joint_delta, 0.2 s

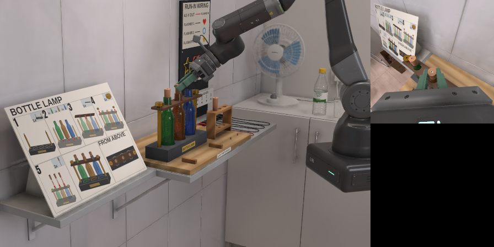R joints 26 27 91 53 22 115, 592 -233 237, 77 -5 -64, -6 -100 -1, 19. Torso joints 470. Camera 1042 1489 586, -26 -93 -26, -97 26 2

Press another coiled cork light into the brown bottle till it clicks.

R500500501503499497481
